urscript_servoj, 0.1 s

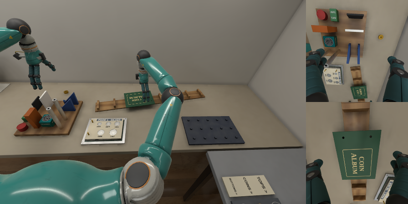R joints 117 54 -69 57 -89 100 18, 661 -243 88, 0 0 -100, -98 -20 0, 126, tips 0 -89 136, 12 88 138, -12 87 138. L joints 141 64 -92 63 -68 103 30, 608 261 219, 0 0 -100, 100 0 0, 126, tips 0 83 140, 12 -82 142, -12 -82 142. Torso joints 351. Base. Camera -32 -229 651, 72 -9 -68, -6 -100 6
servoj([2.0445, 0.9485, -1.1973, 0.9918, -1.5531, 1.7416, 0.3116]) # right
rq_move(0) # right
set_thumb([0.000, -0.089, 0.136]) # right
set_index([0.012, 0.088, 0.138]) # right
set_middle([-0.012, 0.087, 0.138]) # right
servoj([2.4634, 1.1140, -1.6097, 1.1044, -1.1908, 1.7976, 0.5205]) # left
rq_move(0) # left
set_thumb([0.000, 0.083, 0.140]) # left
set_index([0.012, -0.082, 0.142]) # left
set_middle([-0.012, -0.082, 0.142]) # left
set_torso([0.351])
set_base([0.000, 0.000, 0.0000])

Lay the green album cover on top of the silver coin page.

servoj([2.0383, 0.9472, -1.1984, 0.9901, -1.5551, 1.7348, 0.3180]) # right
set_middle([-0.012, 0.088, 0.138]) # right
rq_move(1) # left
set_middle([-0.012, -0.081, 0.142]) # left
set_base([0.000, 0.000, -0.0002])
